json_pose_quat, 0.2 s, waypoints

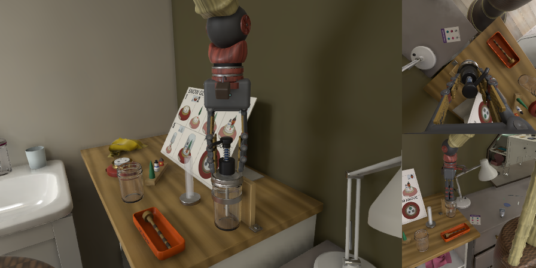R 495 233 161, -1 0 -100, -82 57 1, 45. Camera 213 -225 382, 42 87 -28, 90 -44 -3
{"arm": {"position": [0.495, 0.233, 0.161], "rotation": [0.005, 0.461, -0.887, -0.003], "gripper": 0.045}}

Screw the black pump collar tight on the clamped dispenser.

{"arm": {"rotation": [0.005, 0.816, -0.578, -0.003]}}
